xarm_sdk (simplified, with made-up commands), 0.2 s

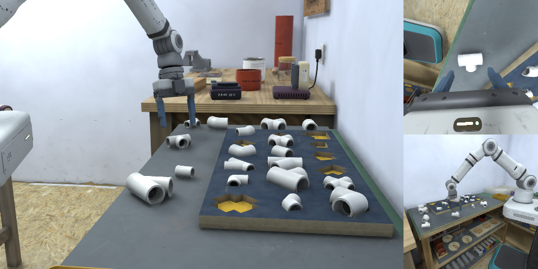R 534 334 87, 8 -25 -96, 95 32 0, 80. Base. Camera 404 -880 349, 16 96 -24, 99 -16 -1
arm.set_servo_cartesian([533.6, 333.5, 87.1, -179.8, 15.4, 108.5])
arm.set_gripper_position(620)
base.move(0.0, 0.0, 0.0)

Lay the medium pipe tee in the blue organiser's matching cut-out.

arm.set_servo_cartesian([532.6, 337.3, 84.2, -180.0, 15.1, 108.2])
base.move(-0.1, 0.0, 0.0)
